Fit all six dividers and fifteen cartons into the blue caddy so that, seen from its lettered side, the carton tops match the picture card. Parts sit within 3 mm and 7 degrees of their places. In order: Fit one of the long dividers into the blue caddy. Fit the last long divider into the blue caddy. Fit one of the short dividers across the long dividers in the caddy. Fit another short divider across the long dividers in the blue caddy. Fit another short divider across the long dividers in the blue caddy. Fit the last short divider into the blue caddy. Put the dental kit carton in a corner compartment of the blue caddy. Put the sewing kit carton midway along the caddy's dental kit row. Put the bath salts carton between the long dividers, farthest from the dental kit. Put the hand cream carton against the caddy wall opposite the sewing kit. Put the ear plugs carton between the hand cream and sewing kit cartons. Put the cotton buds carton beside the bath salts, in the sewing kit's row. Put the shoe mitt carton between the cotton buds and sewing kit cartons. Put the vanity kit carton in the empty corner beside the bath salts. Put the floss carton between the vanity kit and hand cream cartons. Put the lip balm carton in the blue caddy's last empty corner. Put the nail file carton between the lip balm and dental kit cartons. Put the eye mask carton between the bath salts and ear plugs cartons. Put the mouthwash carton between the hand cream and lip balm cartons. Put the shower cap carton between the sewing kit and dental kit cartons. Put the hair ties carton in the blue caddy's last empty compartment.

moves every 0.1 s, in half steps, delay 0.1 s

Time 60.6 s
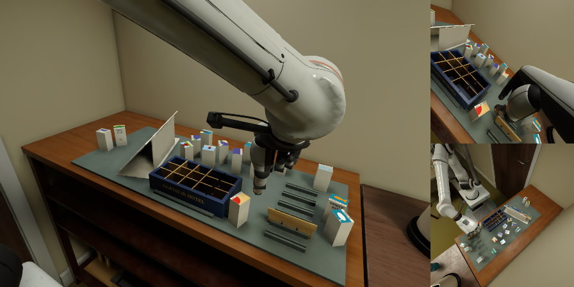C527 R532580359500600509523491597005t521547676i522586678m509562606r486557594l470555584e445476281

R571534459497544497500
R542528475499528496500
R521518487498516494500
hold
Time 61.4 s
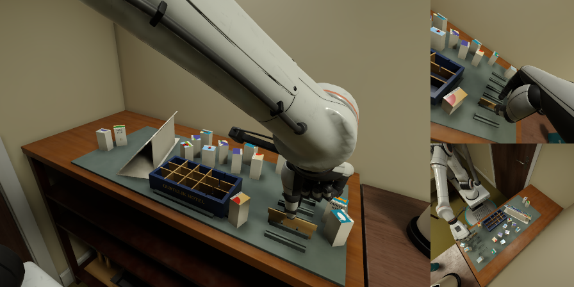C527 R549587350504600506555492583005t521547676i522586678m509562606r486557594l470555584e448476282

R498532499
R498536499t500502500i500498500
R499528498t500505500i500495500
R500516500
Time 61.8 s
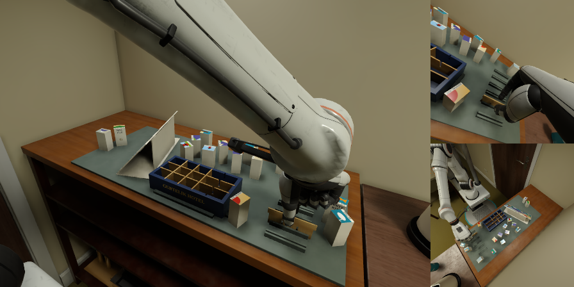C527 R549593350504600505555493583005t521547676i522585678m509562606r486557594l470555584e451477283

R500506500t500504500i500495500
Rt500504500i501495500
Rt500504500i501495500
Rt500504500i501495500
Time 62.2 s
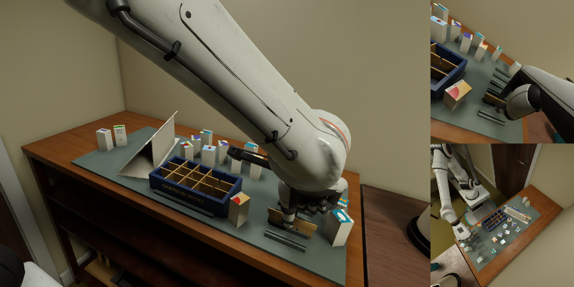C527 R549596350504600506555493583000t522553677i523579678m509562606r486557594l470555584e453477284

Rt500504500i500496500
Rt500503499i500496499m500500499
Rt500508497i501491496m500500496r500500497l500501497
Rt501513495i502486494m500499495r500500496l501500496
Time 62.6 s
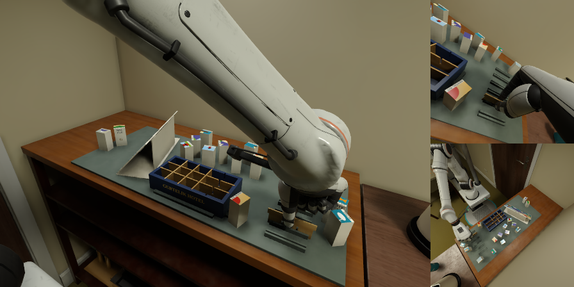C527 R549595350504600506555493583000t521555677i523576679m509562606r486557594l470555584e453477284

Rt502514495i503486494m500500495r500500496l501501496
R499496498i503485495m500500495r500500496l501501496
R499484498m500500495r500500496
R498466501t501513496m500500496r500500496l500501497
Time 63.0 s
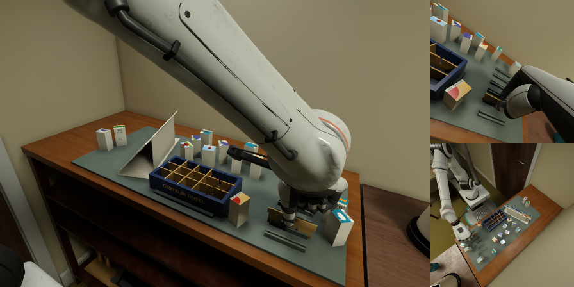C527 R549595350504600506555493583000t522557676i524575678m509562599r486557589l470556580e453477284

R491440505500508500500m500500496r500501496l500501497
R484424509500516500500m500500496r500501496l500501497
R477434513500522500500
R476456516500524500500t501514495m500501496r499501496l500501497
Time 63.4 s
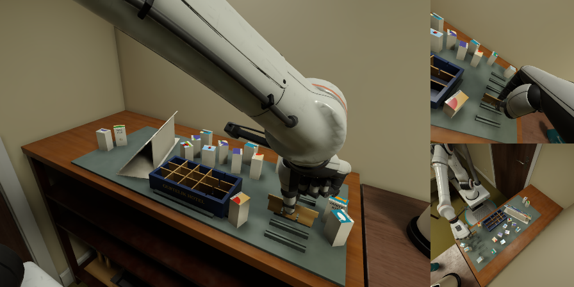C527 R548586350504600506559493581000t522556676i524575678m509562595r486558585l470558576e444476281

R474466516500524500500
R474466516500524500500
R474472516501524502500m500501498r500502498l500501499
R474482516501524502500
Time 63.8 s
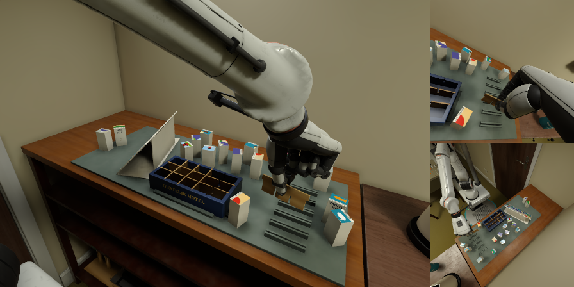C527 R542576353505600505572493569000t522557676i524575678m509563590r486559581l469559573e435476276

R476492516500524500500
R476494516500524500500
R474494516499526502500
R473496514499526502500
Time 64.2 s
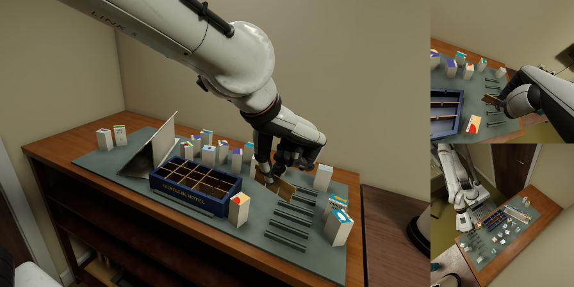C527 R536573357506600504585493552000t522557676i524575678m509564589r486560580l469560572e431476273

R470498518498530501500
R465500521498536501500
R463500524500538500500
R456500526498546501500
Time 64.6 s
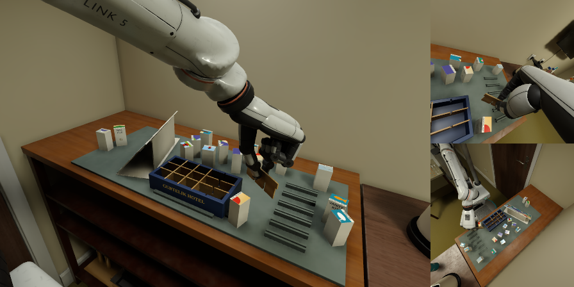C527 R531572360506600502594493534000t522557676i524575678m509564589r486560580l469560572e432476271

R445500531498558501500
R441502539498562501500
R441506539499564502500
R442520536497562503500
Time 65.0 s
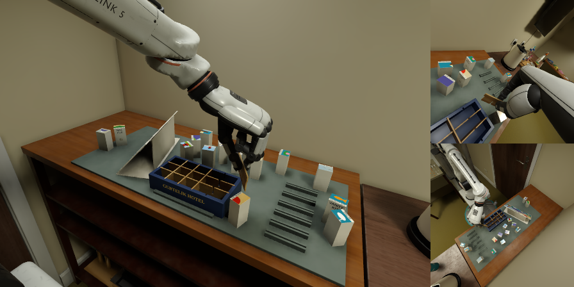C527 R521572366508600501600492496000t522557676i524575678m509564589r486560580l469560572e438476278

R443534532497558503500
R455540524497546505500
R471534515499530504500
R485520507499516504500
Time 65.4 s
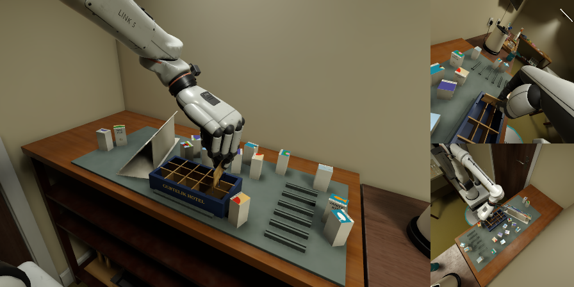C527 R508577374508600497587491451000t522557676i524575678m509564589r486560580l469560572e444478296

hold
hold
hold
hold
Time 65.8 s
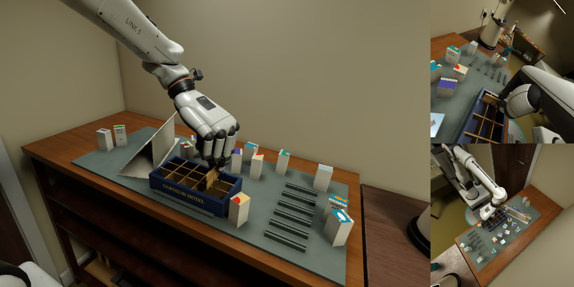C527 R506580375507600496583492445000t522557676i524575678m509564589r486560580l469560572e445479301

hold
R501508496503504497500t502514495r499501500
R502516493505508494500
R501516496505506494500
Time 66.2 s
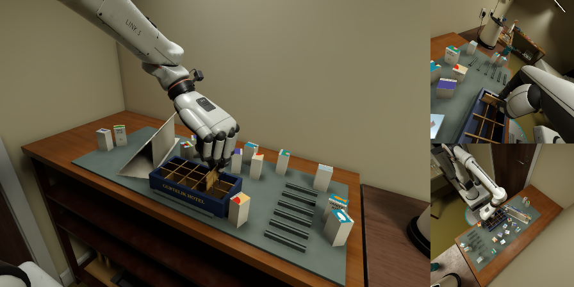C527 R506581375508600497582492443000t522557676i524575678m509564589r486561580l469560572e445479301

R499510498
R499506496500500500500
R498504494
R499506496
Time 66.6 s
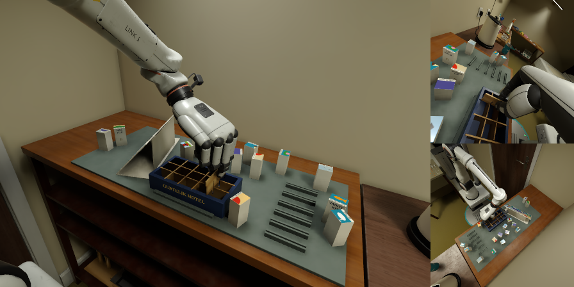C527 R506583375509600499581492441000t522557676i524575678m509564589r485561580l469560572e445479301

R499508498
R502508499
R502508501
R502508501
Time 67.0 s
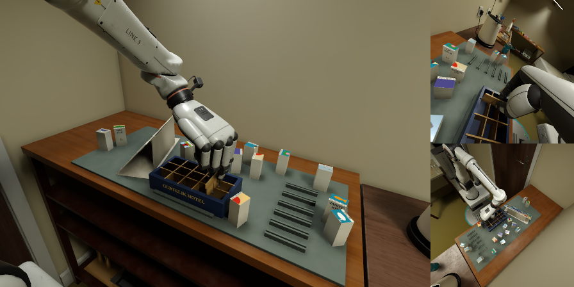C527 R506585375509600498581492441000t522557676i524575678m509564589r485561580l469560572e445479302

R500510500
R499506496
R498504494
R499504498498500501500
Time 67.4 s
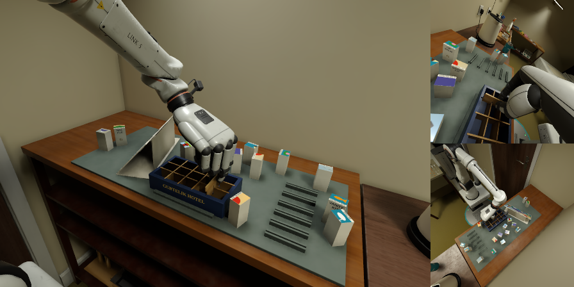C527 R506587375509600498581492441000t522557676i524575678m509564589r485561580l469560572e445479303

R502506501495500504500
R503510503493500504500
R502512501494500502500
R500512500
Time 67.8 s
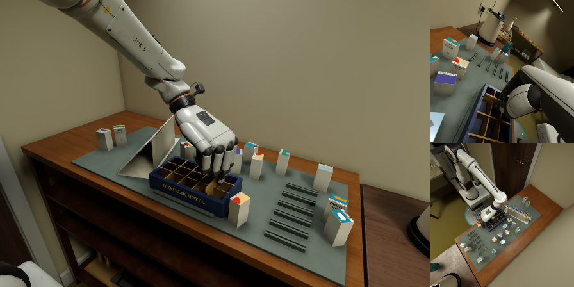C527 R506589375507600495581491442000t522557676i524575678m509564589r485561580l469560572e446480306

R498508501
R499506498
R501502498
R503500497t503513495
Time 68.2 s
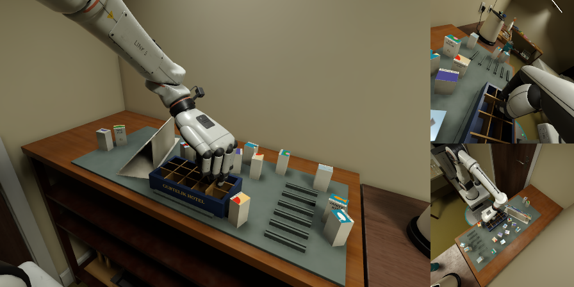C527 R506591375507600494581490442000t522557676i524575678m509564589r485561580l469560572e447481308

R503500497
R501506498
R499510498t502510497i501490496
R498512499t500504499i500497499
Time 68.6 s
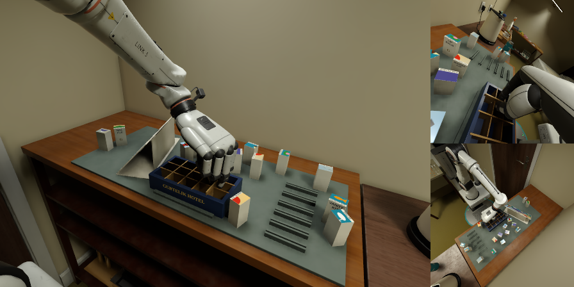C527 R506592375507600494581490442000t522556676i524575678m509564589r485561580l469560572e447481308

R499512498t500499500i500501500
Rt500499500i500501500
Rt500498500i500502500
R499498498t500498500i500502500
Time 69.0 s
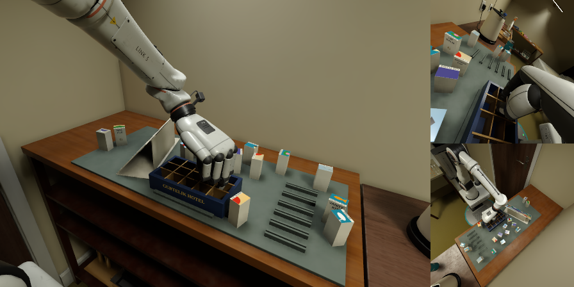C527 R506594375507600494581490442000t522554676i524576678m509564589r485561580l469560572e447482309

Rt500495500i499507500m500499503r500499502l500499502
Rr500500505l500500504
Rt500498500m500498510r500498505l500498505
Ri499502500m500499506r501496506l502497508
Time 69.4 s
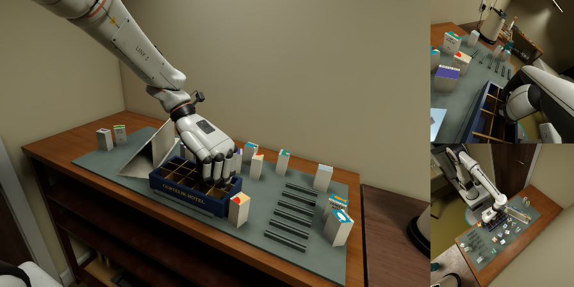C527 R506594375507600494581490442002t522550676i523582678m509563592r485560583l468559575e447482309

Rm500497507r501497506l501498505
R499486498m500498505r500498505l501500504
R499470498t499497501i499502500m500499505l500500502
R501448498t500492501i499508500r500500503l500500502
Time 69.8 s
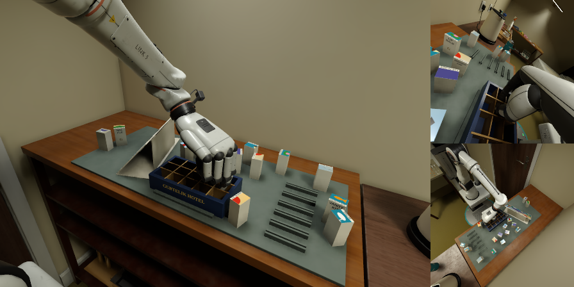C527 R506592375507600494581490442000t522550676i523584678m509559601r486557590l469557582e447481308

R506436492t500486500i499513500m500501502r500500503
R519444473501506502500m499501502l501499501
R535466450504512505500m499501502r500501502l501499501
R549486429507518508500m499501502
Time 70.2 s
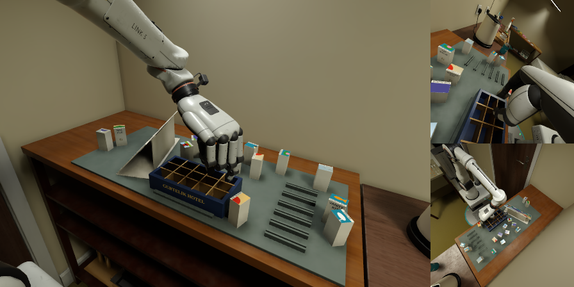C527 R509581371506600495579492439020t521537677i522596678m509561604r486556593l469556584e446479302

R554496417509520508500
R545498430506516505500m500501501l500500501
R532498453502510501500
R514500479500506500500
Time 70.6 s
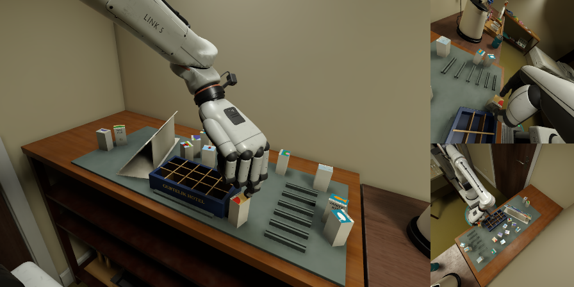C527 R519580357500600500572500430023t521536676i522597678m509562605r486557594l470556584e446477293

hold
hold
R499508498
R501518496499500498500
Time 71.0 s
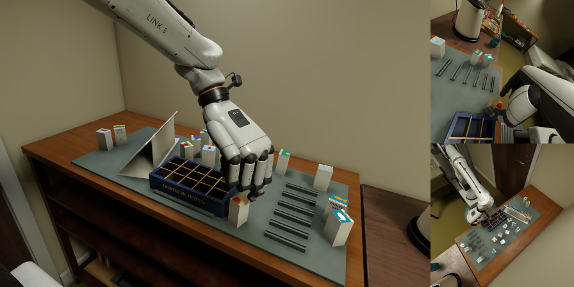C527 R520580355500600500570500429023t521535676i522597678m509562605r486557594l469556585e446477292

R501526498
R500530500t500502500i500497499
R499526498i500496499r500500499l501500500
R499514498t500506499i500493499m500500497r500500497l501500497
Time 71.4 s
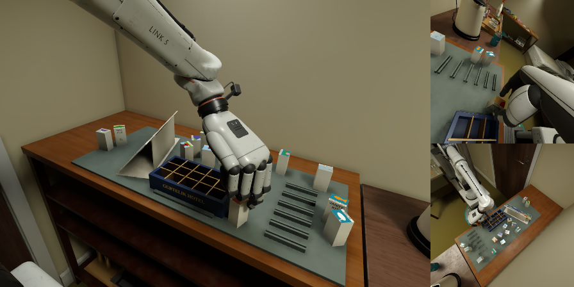C527 R520586355501600500570499429022t521536676i522597678m509562605r486557594l469556585e447478294

R499504498t500504500i500497500m500500501r499500500l501500500
Ri499497500m500500501r500500501
Rt500502501i500498501
Rt500503500i500497500
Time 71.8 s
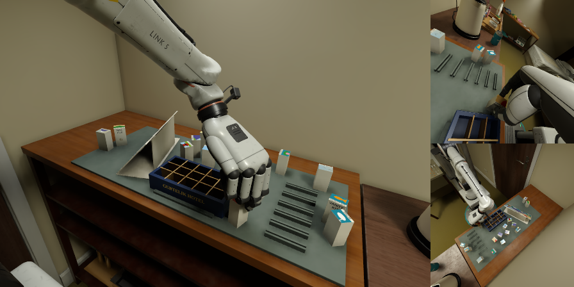C527 R520588355501600500570499429015t522541676i522592678m509562605r486557594l470556585e448478295

Rt500504500i500496500
Ri500496499m500500499r500500499l500500499
Rt500507498i500493498m500500496r500500496l500500497
R499496498t500509497i501490497m500499495l501500496
R499484498m500500495r500500496
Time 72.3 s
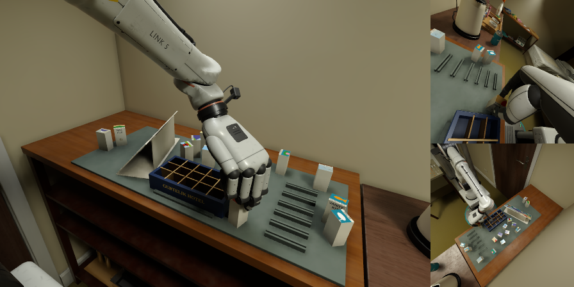C527 R520588355501600500570499429013t522542677i522590678m509562605r486557594l470556584e448478295

R500468500t501510498m500500495r500500496l501501496
R498446501500498500500m500500495r500500496
R497432503500494500500m500500496r499500496l500501497
R488438514502482501500m500500496r499501496l500501497
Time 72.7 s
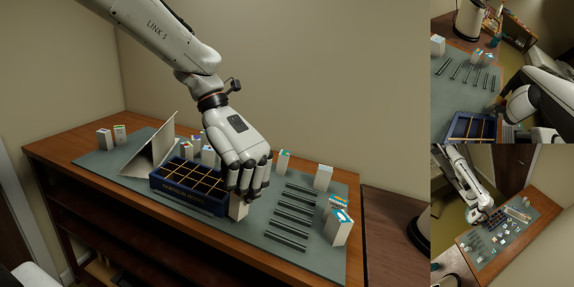C527 R520581355501600500571499429011t521543676i522589678m509562598r486557587l470557579e446477292

R475458528502468501500m500500496r500501496l500501497
R462482539504452501500
R456494547506442500500m500500496r500501497l500501497
R453498552507438502500
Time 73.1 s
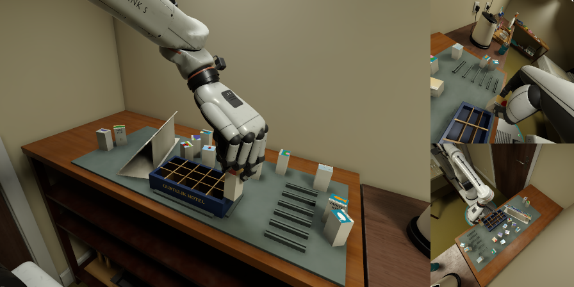C527 R515572361500600502585501447011t521543676i522589678m509562593r486558583l470558575e441476284

R453500552507438504500m500501497r499501498l500501498
R453500552507436504500m500502498r499502498
R453498552508436506500
R454498554506436506500
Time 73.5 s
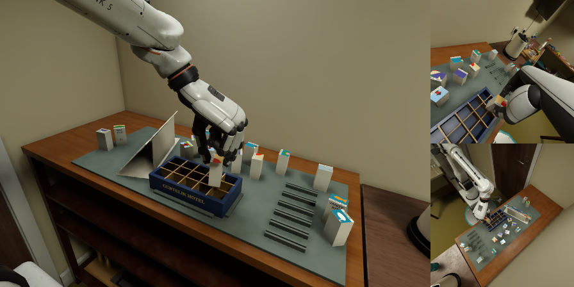C527 R505572372497600504600503492012t521543676i522589678m509563589r486559580l469559573e438476276

R454498554506436506500
R454500554506438506500
R456500553507438508500
R456498555505438509500
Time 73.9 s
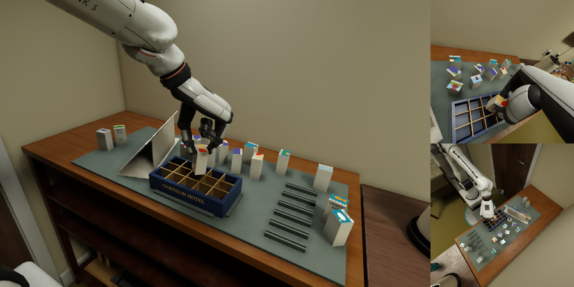C527 R494572384491600503592507539012t521543676i522589678m509564589r486560580l469559573e436476273

R458498555505438509500
R460498554504440507500
R463500549504444507500
R473498535504460507500
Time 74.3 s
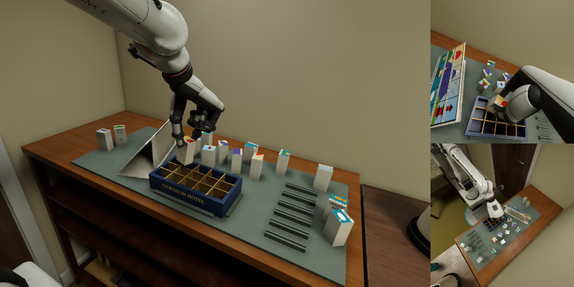C527 R485572394486599498568511573012t521543676i522589678m509564589r486560580l469559573e438476278

R484498522504474505500
R492500509
R499500502503498503500
hold
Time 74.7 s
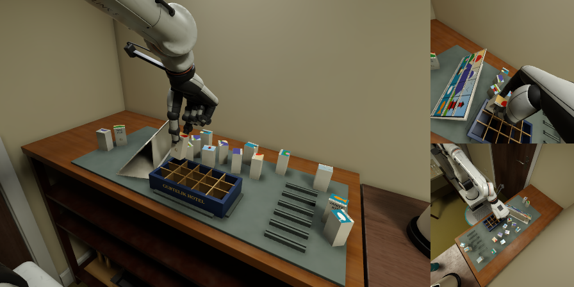C527 R479572401484599494545513588012t521543676i522589678m509564589r486560580l469559573e440476283

hold
hold
R499498498
hold
R499498496
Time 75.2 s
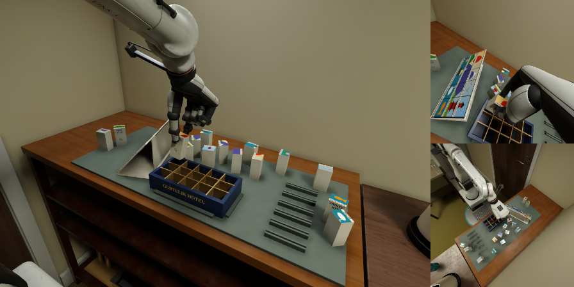C527 R479572401483598495545512588012t521543676i522589678m509564589r486560580l469559573e440476283

hold
hold
hold
R501506498
R501514496
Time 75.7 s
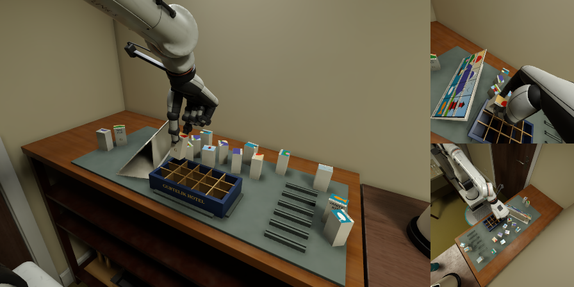C527 R479572401483598495545512588012t521543676i522589678m509564589r486560580l469559573e440476282

R501516496
R501510498
R504508499
R504506499
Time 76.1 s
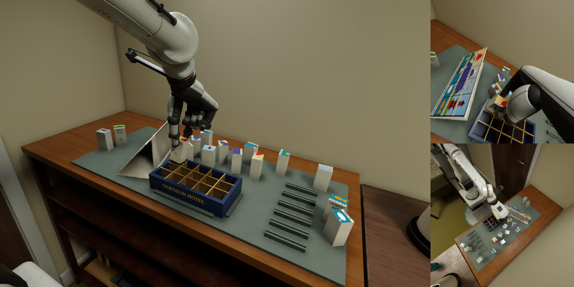C527 R479575401483598495545512588012t521543676i522589678m509564589r486560580l469559573e441476283

R494510495503500491500
R483518493506500479500
R479530492507500475500
R479538494506500479500
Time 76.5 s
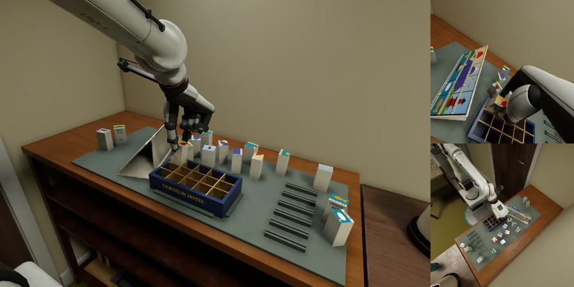C527 R478579400492600498546506589012t521543676i522589678m509564589r486560580l469559573e439476281

R488536495505498488500
R497530497t500507498i501493498r500501499
R499520498t500502499i500498499
R500508500t500499500i500501500r500499500
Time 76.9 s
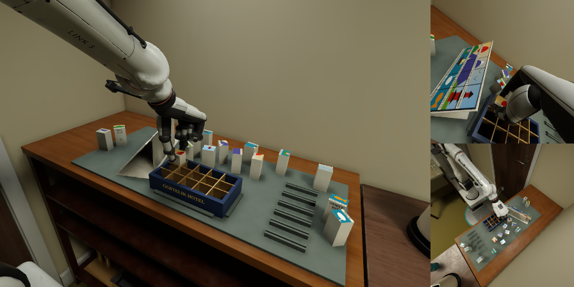C527 R477586400500600500546500589012t521543676i522590678m509564589r486560580l469559573e439476280

Rt500499500i500501500r500499500
R501500498t500498500i500502500
Rt500498500i500502500
Rt500495500i500505500m500499502r500500502l500499502
Ri500504500m500500503r500497504l500499504
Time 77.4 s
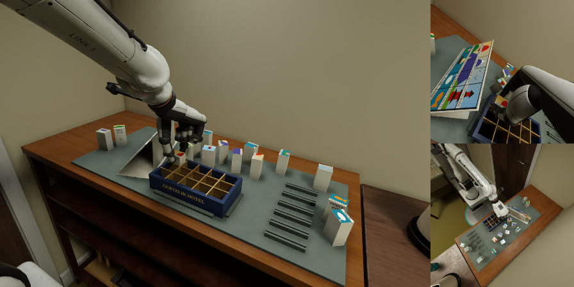C527 R477587400500600500546500589016t521541676i522592678m509564589r486559580l469559573e439476280

Rm500497511r500498508l500498504
R499490498m500497511l501498508
R499478498m499499509r500500504
R492458502500502500500t500495500i500504500m499501506r500500503l501499505
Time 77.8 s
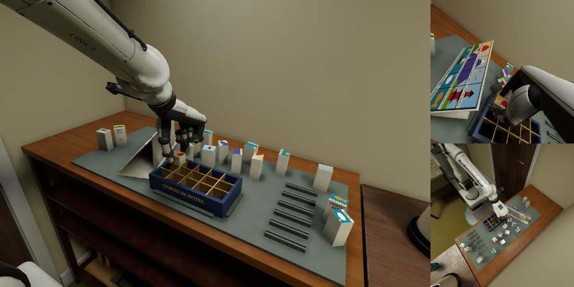C527 R477586400500600500546500589021t521537676i522596678m509561598r486557587l469557578e439476280

R481436508500510500500m500500503r500500503l501500503
R465430515500518500500m500500503r500500503
R447442525498528501500m500501502r500500503l501500502
R433456533498536501500r500500503
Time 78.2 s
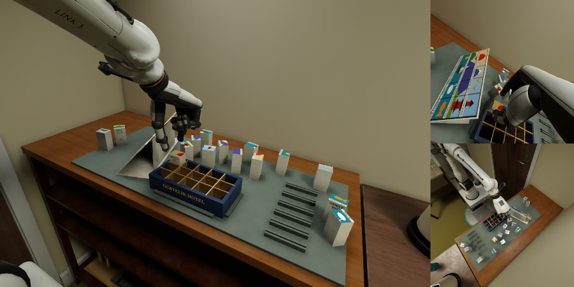C527 R473575402500600501552499585027t521532676i522600678m509561604r486557591l470556584e438476276

R420474541498546501500
R409488544498552501500
R398498550498556499500
R397502552498558499500
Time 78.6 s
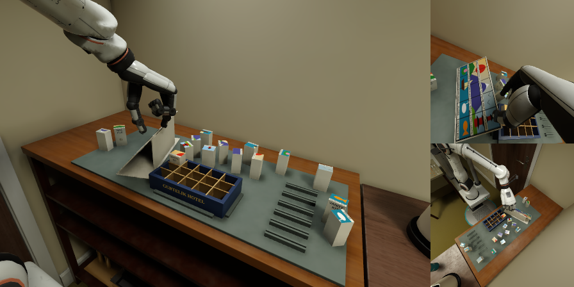C527 R456568410500600501577499563028t521532676i522601678m509562605r486557594l470556585e438476285

R397504552498558501500
R398504550498556501500
R403510546498554501500
R409520544498552501500
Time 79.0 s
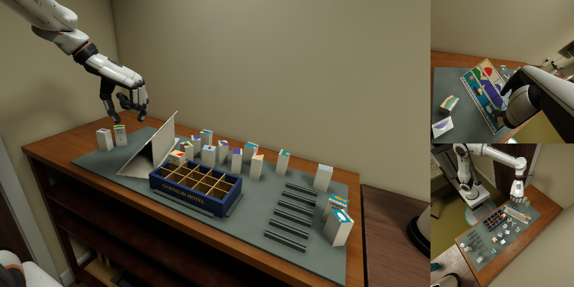C527 R434567421501600501597498524028t521532676i522601678m509562605r486557594l470556585e430482311

R417530542499546502500
R426542537499542502500
R433550533499540502500
R445546525499532502500
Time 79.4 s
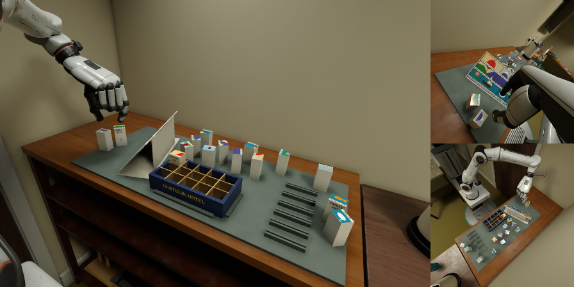C527 R415573431502600500599498488028t521532676i522601678m509562605r486557594l470556585e417498334

R460534519501522502500
R480518508501512502500
R492508502
hold
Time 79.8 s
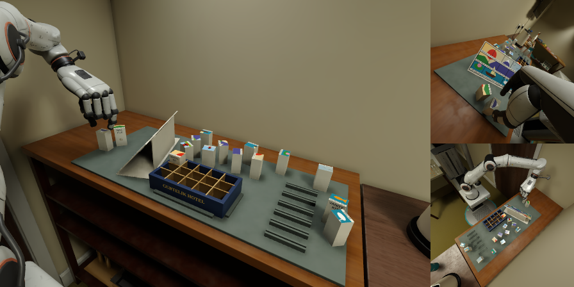C527 R406581435501600500595499470028t521532676i522601678m509562605r486557594l470556585e411512345

hold
hold
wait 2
R503496497
hold
